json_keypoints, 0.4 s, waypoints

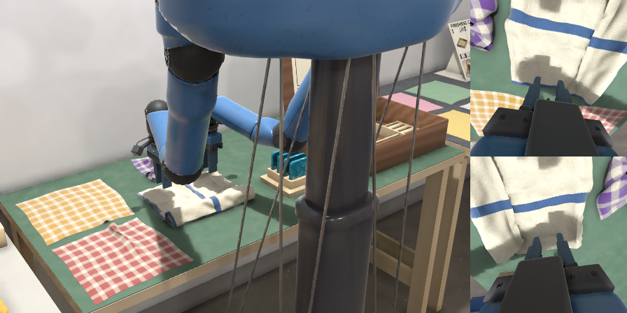R 543 -106 871, -2 0 -100, 100 1 -2, 33. L 543 60 870, -1 0 -100, -100 0 1, 33. Base. Camera -855 792 1678, 74 -53 -42, -59 -81 -1
{"right": {"points": [545.1, -106.4, 991.5, 516.6, -106.5, 872.0, 569.1, -106.1, 871.0]}, "left": {"points": [544.7, 59.5, 990.0, 516.8, 59.8, 870.3, 569.5, 60.0, 869.6]}, "base": [0.0, 0.0, 0.000]}

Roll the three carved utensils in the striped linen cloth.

{"right": {"points": [561.6, -111.2, 996.6, 538.0, -111.6, 875.7, 593.5, -111.2, 877.6]}, "left": {"points": [561.6, 57.2, 997.4, 538.3, 57.7, 876.5, 593.9, 57.8, 878.6]}, "base": [-0.4, -0.5, 0.000]}
